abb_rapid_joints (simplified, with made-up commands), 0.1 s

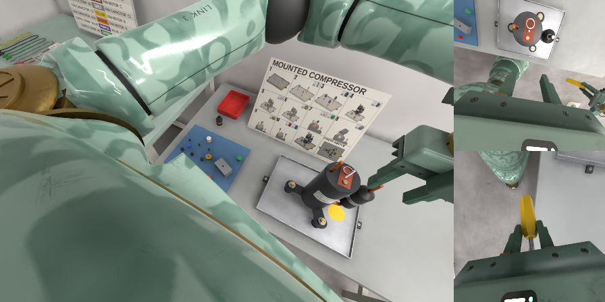R joints -1 71 -11 98 113 -91 90, 339 -446 144, -3 29 -96, 82 55 14, 30. L joints 101 -2 -87 92 133 -113 -35, 365 -88 369, 1 0 -100, 25 -97 0, 46. Torso joints 404. Base. Head 44 59. Camera 93 46 665, 37 36 -86, 69 -72 0
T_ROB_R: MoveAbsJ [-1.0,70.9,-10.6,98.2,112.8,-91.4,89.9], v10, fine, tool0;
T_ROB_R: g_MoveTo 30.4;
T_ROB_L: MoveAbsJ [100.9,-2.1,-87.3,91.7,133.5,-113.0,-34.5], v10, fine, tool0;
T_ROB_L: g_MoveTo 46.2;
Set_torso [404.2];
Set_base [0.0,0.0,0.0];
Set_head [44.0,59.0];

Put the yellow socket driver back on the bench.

T_ROB_R: MoveAbsJ [8.5,65.5,-16.9,96.2,110.5,-98.4,86.5], v400, fine, tool0;
T_ROB_R: g_MoveTo 20.8;
Set_base [0.0,0.1,0.0];
Set_head [43.9,59.0];
